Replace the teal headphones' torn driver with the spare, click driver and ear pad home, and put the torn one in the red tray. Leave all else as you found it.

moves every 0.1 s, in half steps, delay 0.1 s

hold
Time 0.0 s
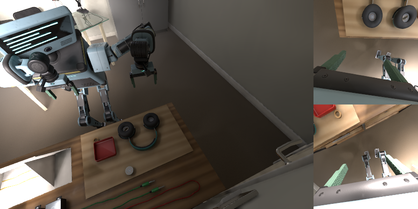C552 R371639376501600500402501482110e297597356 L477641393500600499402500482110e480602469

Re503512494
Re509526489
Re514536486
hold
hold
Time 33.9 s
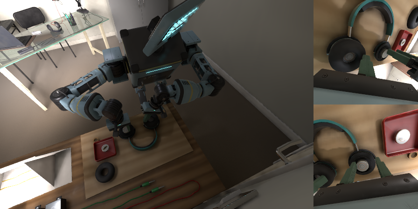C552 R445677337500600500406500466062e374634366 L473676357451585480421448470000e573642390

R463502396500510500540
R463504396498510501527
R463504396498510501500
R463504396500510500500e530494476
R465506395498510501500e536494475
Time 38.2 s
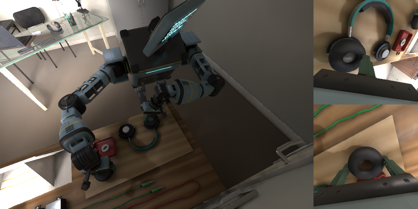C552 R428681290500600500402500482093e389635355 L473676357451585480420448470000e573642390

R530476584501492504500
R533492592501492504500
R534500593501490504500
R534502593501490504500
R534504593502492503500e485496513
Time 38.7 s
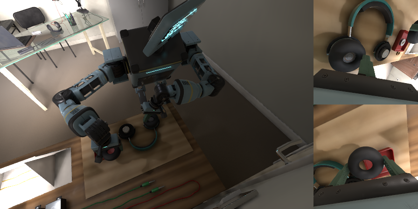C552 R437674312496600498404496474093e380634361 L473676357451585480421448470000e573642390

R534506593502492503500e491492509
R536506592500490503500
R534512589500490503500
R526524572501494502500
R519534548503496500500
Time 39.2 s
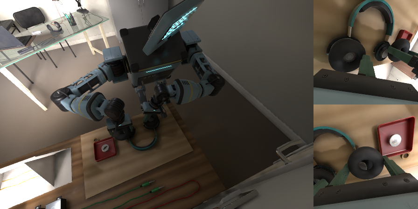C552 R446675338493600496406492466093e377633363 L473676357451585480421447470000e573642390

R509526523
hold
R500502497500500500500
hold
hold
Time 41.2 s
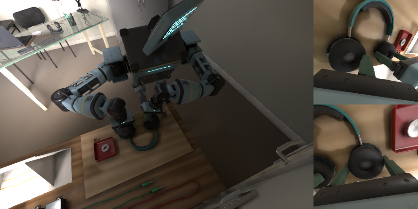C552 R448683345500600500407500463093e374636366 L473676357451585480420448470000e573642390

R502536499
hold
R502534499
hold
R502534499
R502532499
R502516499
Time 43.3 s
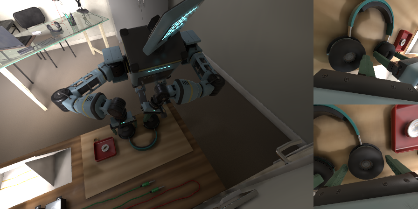C552 R448683345499600499407499463110e374637366 L473676357451585480421448470000e573642390

R488432496 L506494501
R469420498 L515470507
R456420500501500502500 L525446514499500498540
R456428500 L537438525500500500540
R467448499 L545440529502500499540
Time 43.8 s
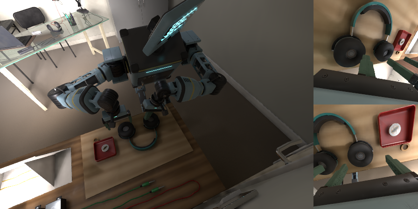C552 R442665345500600500407500463110e371631369 L476670359454587481419450469002e575638390

R484476499 L542450524502500499540e536468513
L530462518500500500540
L514482510500500500540
L502498503500500500540
L500502500500500500536
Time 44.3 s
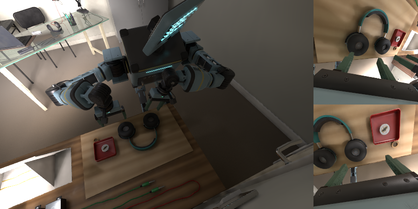C552 R438658344500600500407500463110e370630370 L486658364454587481419450469074e583632393

R500500500
hold
hold
R501498502
R500498503
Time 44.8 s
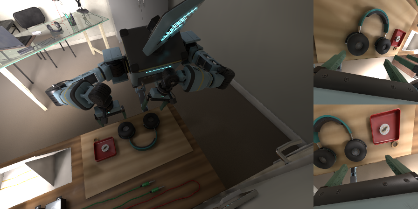C552 R438658344500600500407500463110e370630370 L486658364454587481419450469110e583632393

hold
hold
hold
hold
hold
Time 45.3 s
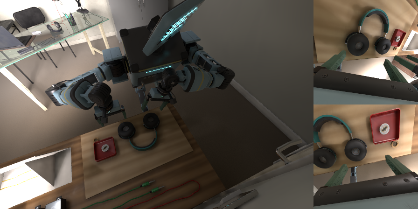C552 R438658345500600500407500463110e370629370 L486659364454587481419450469110e583632393

hold
hold
hold
hold
hold
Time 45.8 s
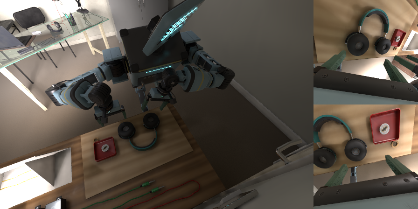C552 R437658345500600500407500463110e370629370 L486659364454587481419450469110e583632393

done
